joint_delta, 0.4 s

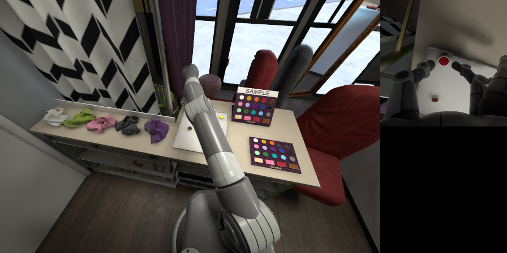R joints -29 71 -34 38 5 91 60, 783 237 50, 0 -2 -100, 19 -98 2, 39, tips 0 -32 176, 30 124 157, 0 30 178, -30 123 158. Torso joints 758. Base. Camera 15 166 771, 62 6 -78, 10 -99 0

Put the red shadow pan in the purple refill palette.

R502503501496500501501501t500500500i500500500m500500500r500502498 B500500500
